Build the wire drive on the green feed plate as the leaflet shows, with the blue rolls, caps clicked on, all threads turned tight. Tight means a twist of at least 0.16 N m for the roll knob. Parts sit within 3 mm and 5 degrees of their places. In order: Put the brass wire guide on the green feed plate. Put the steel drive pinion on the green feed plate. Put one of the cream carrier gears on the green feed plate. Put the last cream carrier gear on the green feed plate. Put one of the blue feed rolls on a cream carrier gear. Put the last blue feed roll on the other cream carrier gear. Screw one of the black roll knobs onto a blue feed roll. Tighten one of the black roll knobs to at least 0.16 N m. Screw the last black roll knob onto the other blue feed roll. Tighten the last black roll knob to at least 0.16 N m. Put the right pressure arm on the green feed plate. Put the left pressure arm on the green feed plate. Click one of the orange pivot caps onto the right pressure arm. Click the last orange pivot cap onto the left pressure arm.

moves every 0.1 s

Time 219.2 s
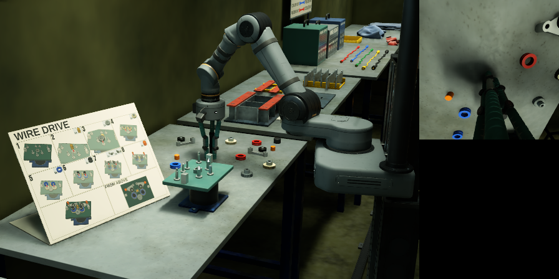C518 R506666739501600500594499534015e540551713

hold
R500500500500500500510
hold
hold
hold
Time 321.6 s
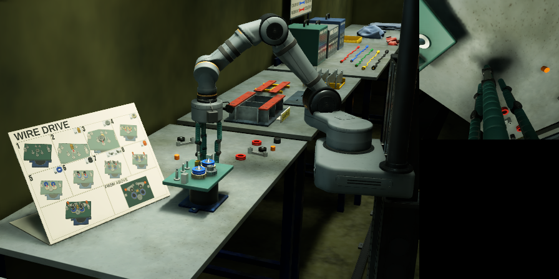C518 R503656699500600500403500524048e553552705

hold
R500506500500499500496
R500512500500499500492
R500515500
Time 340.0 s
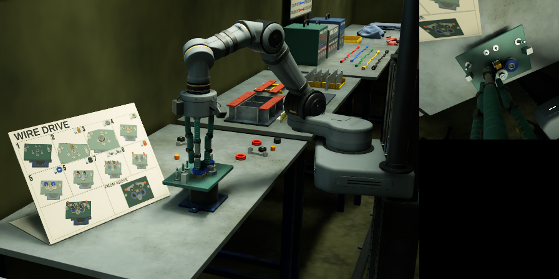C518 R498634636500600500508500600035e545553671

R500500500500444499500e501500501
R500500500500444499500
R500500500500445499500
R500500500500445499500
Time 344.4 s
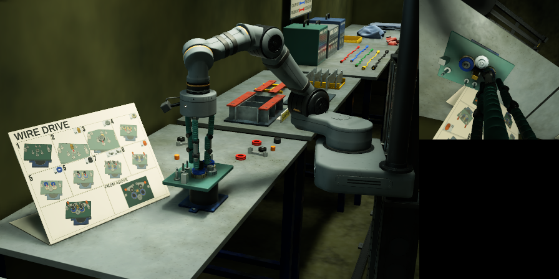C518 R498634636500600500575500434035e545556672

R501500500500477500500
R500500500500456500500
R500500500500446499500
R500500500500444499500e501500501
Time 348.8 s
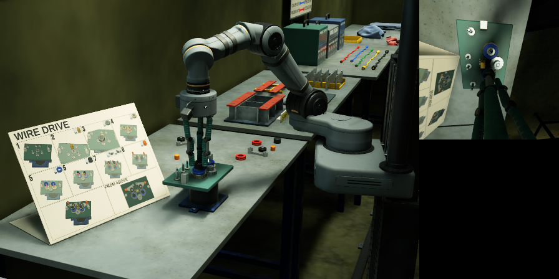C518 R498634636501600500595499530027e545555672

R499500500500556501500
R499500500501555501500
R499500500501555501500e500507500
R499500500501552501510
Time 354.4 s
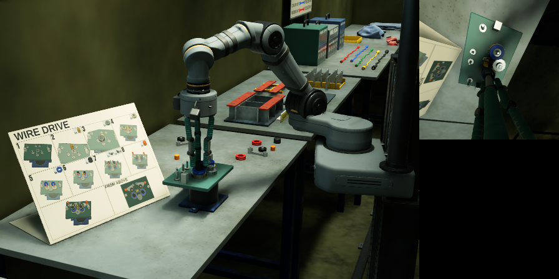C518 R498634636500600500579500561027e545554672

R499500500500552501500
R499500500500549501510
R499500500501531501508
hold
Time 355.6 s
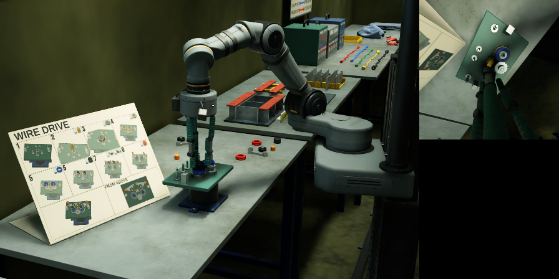C518 R498634636500600500556500583035e545553671

R500500500500449500500
R500500500500449500500e501501501
R501500500500448499500
R500500500500448499500
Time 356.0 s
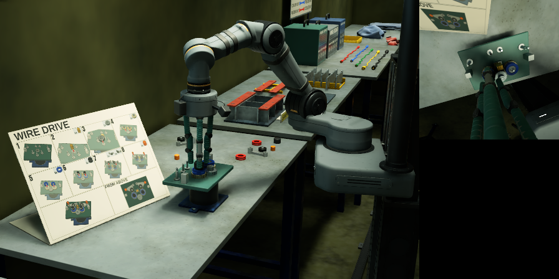C518 R498634636500600500482500598035e545553671

R500500500500448499500
R500500500500449499500
R500500500500449499500
R500500500500448500500
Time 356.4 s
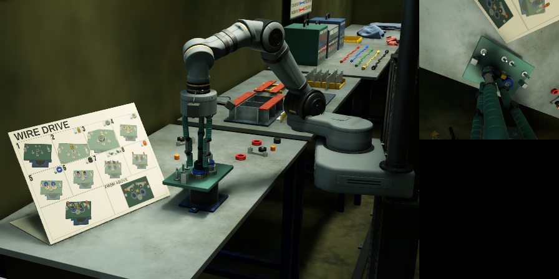C518 R498634636500600500425500566035e545552671

R500500500500448500500
R500500500500448499500
R500500500500449499500
R500500500500449499500e500501500
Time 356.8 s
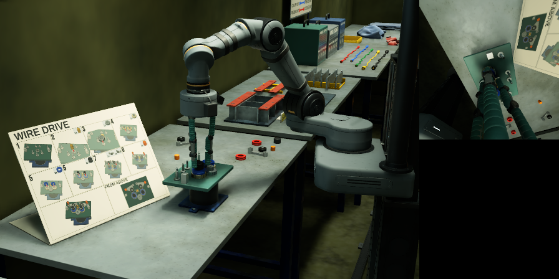C518 R498634636500600500401500485035e545551671

R500500500500448500500
R500500500500452500500
R500500499500470500500
R500500500500489500500
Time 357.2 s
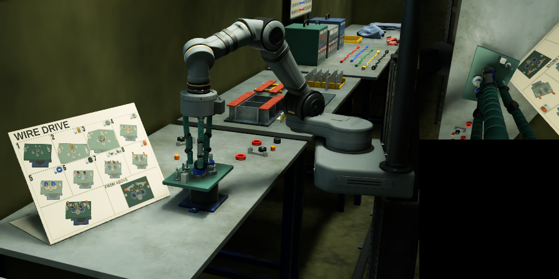C518 R498634636500600500425500434035e545551671

hold
hold
R500500500501523500482
R500500500501546500500
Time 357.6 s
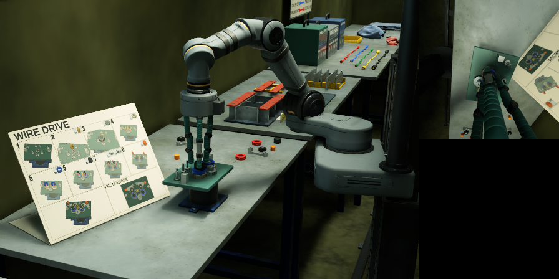C518 R498634636500600500412500453031e545551671

R500500500500554500500
R500500500500555501500e501503502
R499500500500555501500
R499500500500555501500
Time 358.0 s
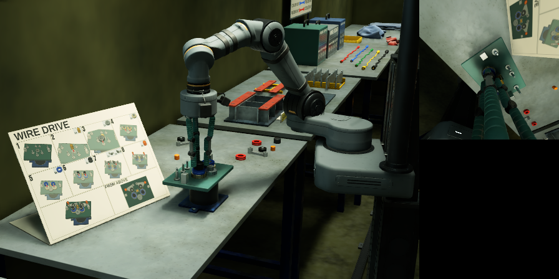C518 R498634636500600500405500532027e545552671

R499500500500554501500
R499500500500554501500
R499500500500555502500
R499500500501555502500e503503502
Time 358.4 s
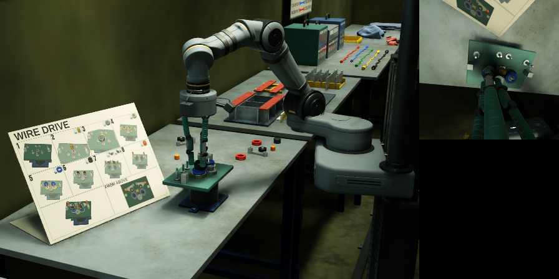C518 R498634636500600500459500591027e545552671

R499500500501555501500
R499500500500555501500
R499500500501555501500
R499500500501554501500
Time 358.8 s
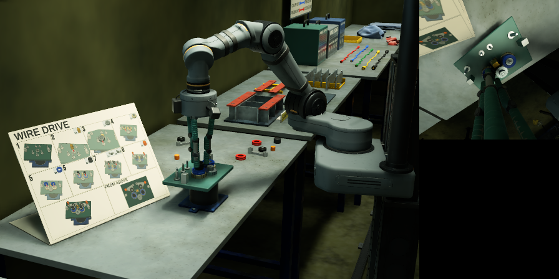C518 R498634636500600500538500592027e545553672

R499500500501554501500
R499500500501555501500e500506500
R499500500501555501500
R499500500501553501500
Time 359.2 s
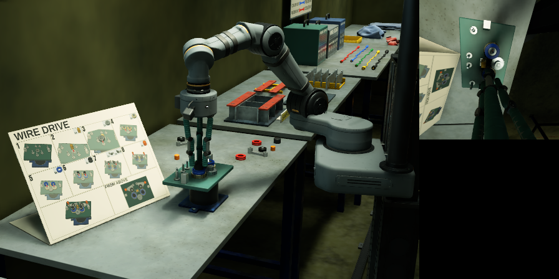C518 R498634636500600500593500536027e545555672

R499500500500546501500
R499500500500538501500
R499500500501534501500
R499500500501533500500
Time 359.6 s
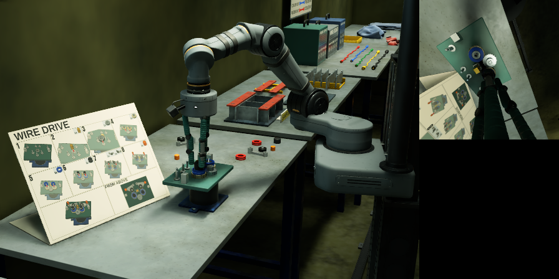C518 R498634636500600500598500479027e545555672

R499500500500533500500
R499500500500534501500
R499500500500534501500
R499500500500534500500
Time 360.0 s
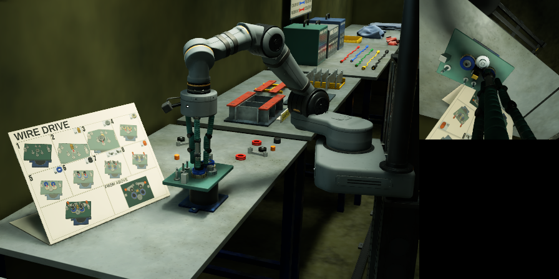C518 R498634636500600500580500440027e545556672

R499500500500534500500
R499500500501532501500
R499500500501521501500
hold
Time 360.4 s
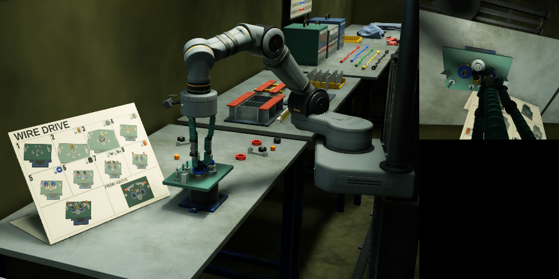C518 R498634636500600500548500412027e545556672

hold
hold
R499500500500500500510
R499500500500500500508
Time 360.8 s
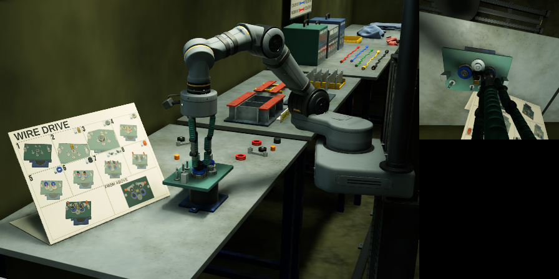C518 R498634636500600500548500412029e545556672

hold
hold
R501500500500491500500e500503500
R501500500500475499500
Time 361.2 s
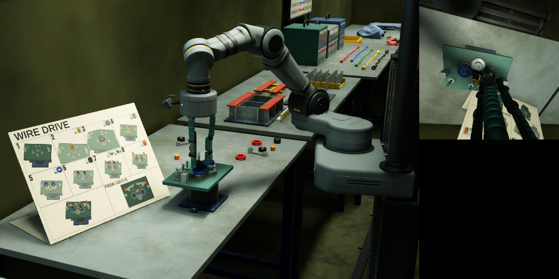C518 R498634636500600500552500415035e545557672

R501500500500463499500
R500501499500459499500
R500501500500460500500
R500500500499460500500
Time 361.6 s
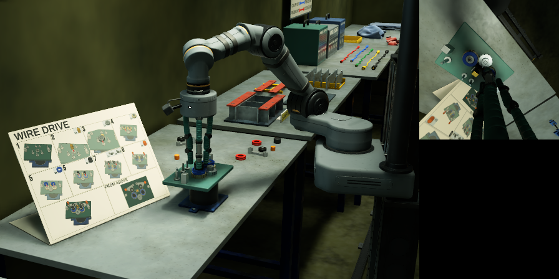C518 R498635636500600500593500463035e545556672

R500499500500469500500
R500500500500485500500
R500500500500496500500
hold
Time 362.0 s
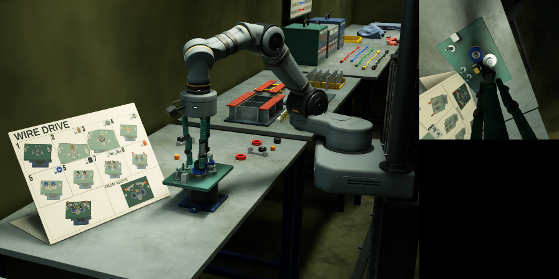C518 R498635636500600500599500484035e545555672

hold
R500500500500513500482
R500500500500526500500
R500500500500531500500
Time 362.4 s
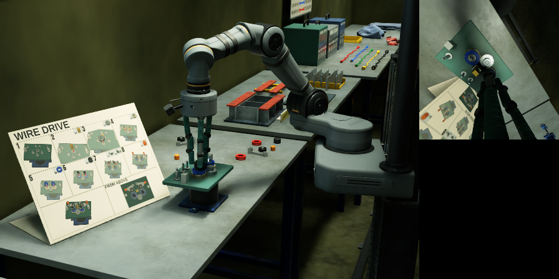C518 R498634636500600500594500466028e545555672

R499500500500531500500
R499500500500531500500
R499500500500532501500e502505502
R499500500500532501500
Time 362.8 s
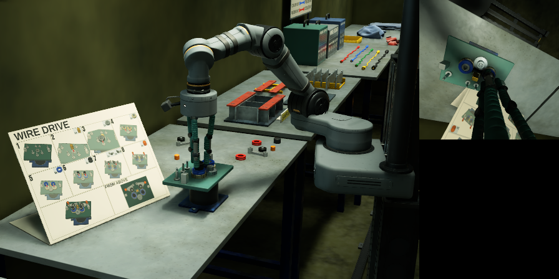C518 R498634636500600500565500424027e545556672

R499500500500530500500
R499500500500519500500
hold
hold
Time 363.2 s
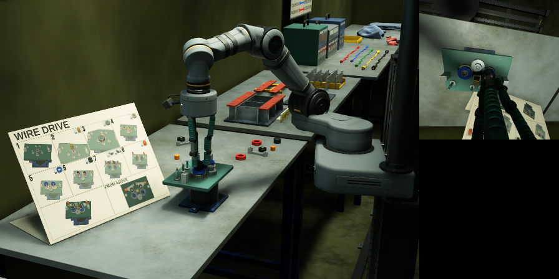C518 R498634636500600500546500411027e545557672

hold
R499500500501500500510
R499500500501500500508
hold
hold
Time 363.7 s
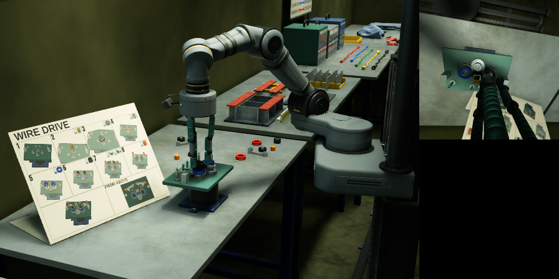C518 R498634636500600500546500411035e544557672

R501500500499491500500
R501500500499475500500
R500500500500464500500
R500500499500460500500
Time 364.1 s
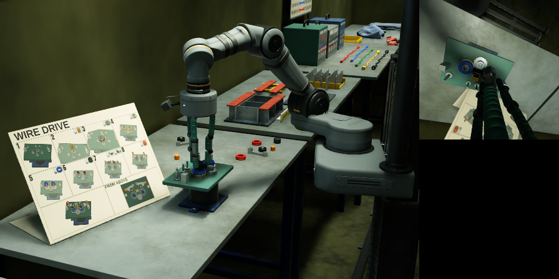C518 R498634636500600500572500430035e545556672

R500500500500459500500
R500500500500459500500
R500500500500469500500
R500500500500485500500
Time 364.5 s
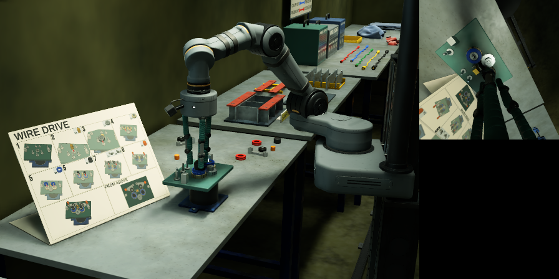C518 R498634636500600500597500475035e545555672

hold
hold
R500500500500513500479
R500500500500526500500
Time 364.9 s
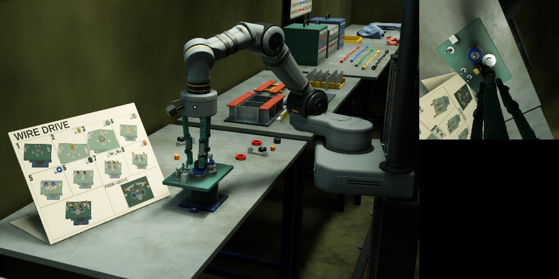C518 R498634636500600500597500475034e545555672

R500500500500531500500
R500500500500531500500
R499500500500531500500e499506501
R499500500500532501500
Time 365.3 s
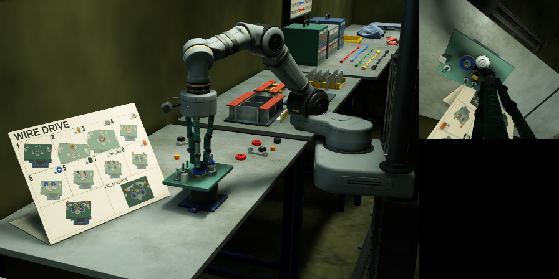C518 R498634636500600500576500435028e545556672

R499500500500532501500
R499500500501530500500
R499500500501519500500
hold
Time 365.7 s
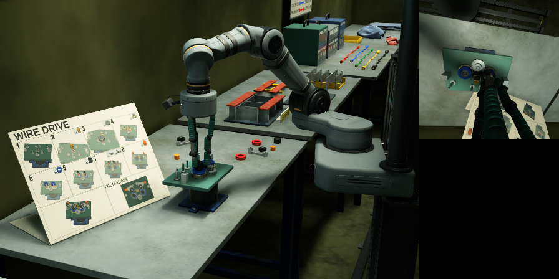C518 R498634636500600500547500412027e545557672

hold
hold
R499500500500501500510
R499500500500500500508
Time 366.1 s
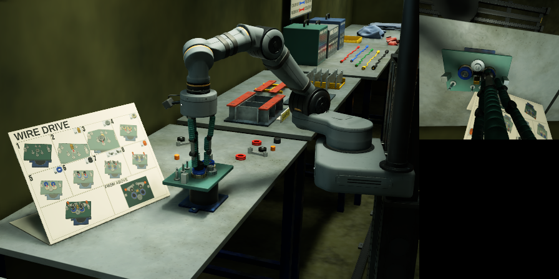C518 R498634636500600500544500410029e545557672

hold
hold
R501500500499491500500
R501500500499475500500
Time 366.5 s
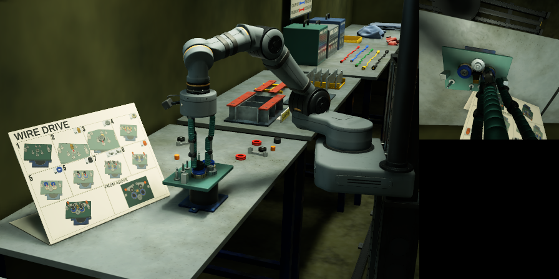C518 R498634636500600500554500416035e545557672

R500500500500463500500
R500500500500459500500
R500501500500458500500
R500500500500458499500
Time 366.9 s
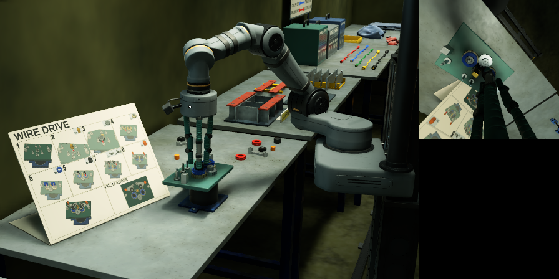C518 R498635636500600500589500455035e545555672

R500500500500468499500
R500500500500484500500
R500500500
hold
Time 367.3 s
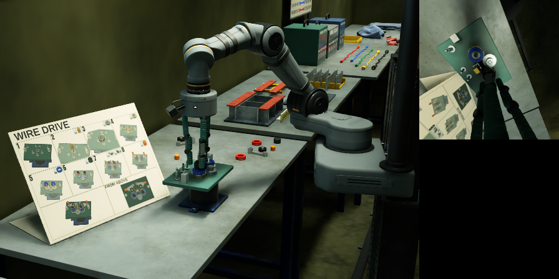C518 R498634636500600500599500483035e545555672

hold
R500500500500513500476
R500500500500526500500
R500500500500531500500
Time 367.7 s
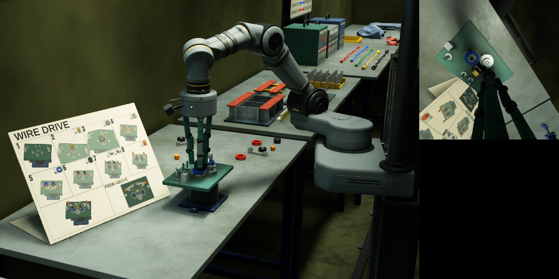C518 R498634636500600500591500459028e545555672

R500500500500531501500e500506500
R499500500500532501500
R499500500500532500500
R499500500500532500500
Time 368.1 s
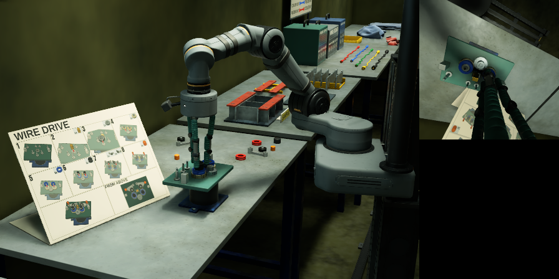C518 R498634636500600500564500423028e545557672

R499500500500530500500
R499500500500519500500
hold
hold
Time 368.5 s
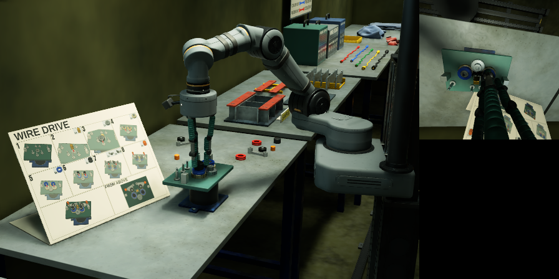C518 R498634636500600500545500411027e545557672

R499500500500501501510
R499500500500501501508
R500500500
hold
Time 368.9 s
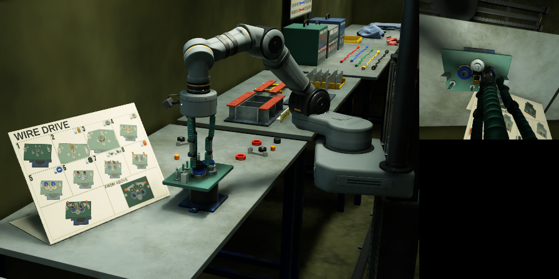C518 R498634636500600500544500410035e545557672

R501500500500497500500
R500500500500485499500
R500500500500472499500
R500500500500466500500
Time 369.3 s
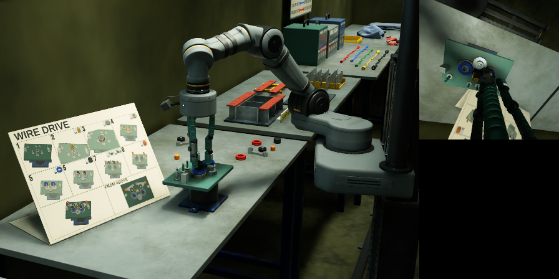C518 R498634636500600500563500422035e545557672

R501498500500468500513
R501490500500480500500
R501483504500492502500
R509484519499495506500
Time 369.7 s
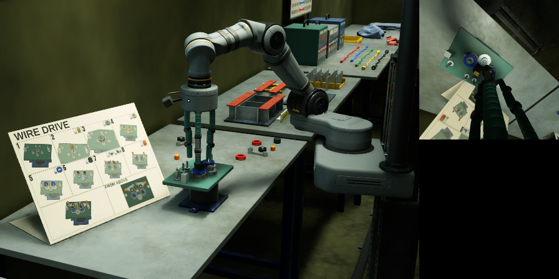C518 R498630638497600500584502446048e546554673

R519490536498492510500
R525495547499489512500
R526498549500487512500
R524501546502486511500
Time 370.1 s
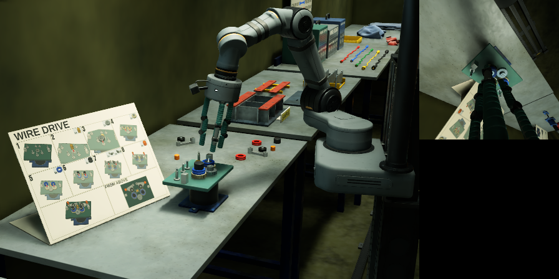C518 R507628655482598497590515459048e568545690

R523502544505485509500
R522503543507485507500
R521503542508484506500
R520503540509484503500
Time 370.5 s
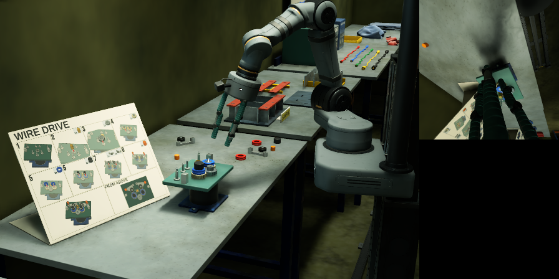C518 R517629673469595500594530482048e588540702

R520503539509484499500
R519504538510484497500
R518504538510484497500
R518504537510484496500
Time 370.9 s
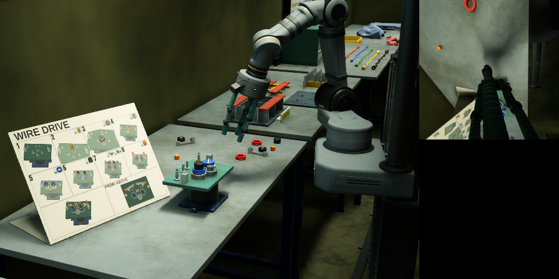C518 R526631692470595506595529514048e598538708

R518504536509484496500
R517504536509484496500
R517504535509484495500
R517504535509483495500
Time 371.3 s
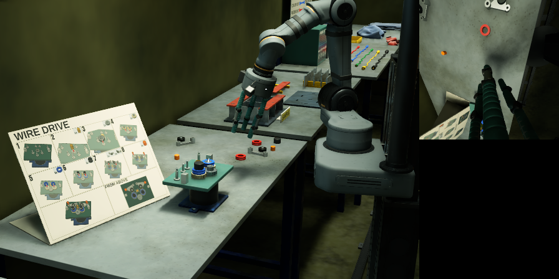C518 R533633707473596512589520540048e605537711

R515504532508484496500
R510503521505490497500
hold
hold
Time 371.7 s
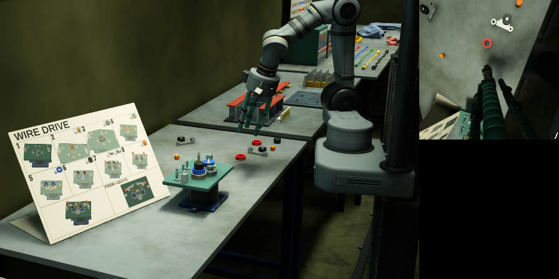C518 R537634715474596514584515552048e608537712

hold
hold
hold
R507502515503493498500
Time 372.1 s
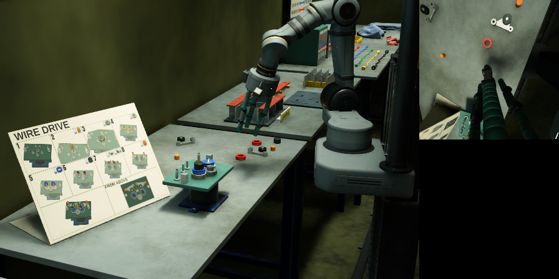C518 R537634715475596514584514553048e608537712

R514504530507486496500
R519505537508483495500
R519505536507483495500
R518506537507484494500
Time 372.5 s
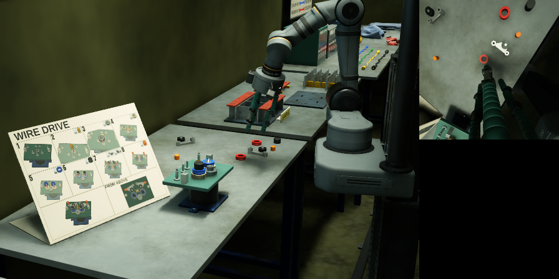C518 R545636731477596519569502573048e613537712

R518506538507484493500
R519507540506483493500
R519507541504483492500
R520508542502484491500
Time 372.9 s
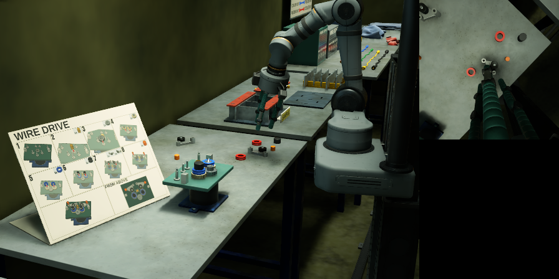C518 R553639748483596520548490587048e613537714

R520509543499485489500
R520510546496485489500
R521511548494485490500
R522513548492487492500
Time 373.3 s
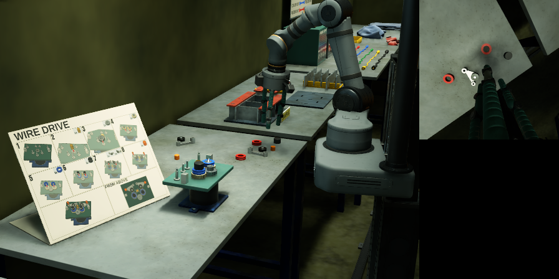C518 R562644768494599510526492596048e605540725

R521515546491489493500
R519517542493493495500
R515519535496496497500
R510520522
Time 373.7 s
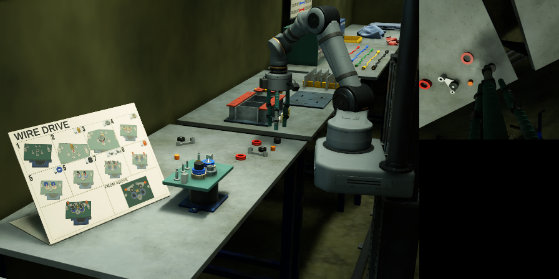C518 R569650784500600499517501598048e600548743

R504519509
R500514502
R499508500
hold
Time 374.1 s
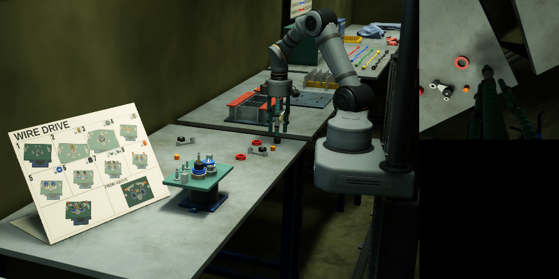C518 R570657786500600500517500599048e599551746

hold
hold
hold
hold
R501506501500500500496
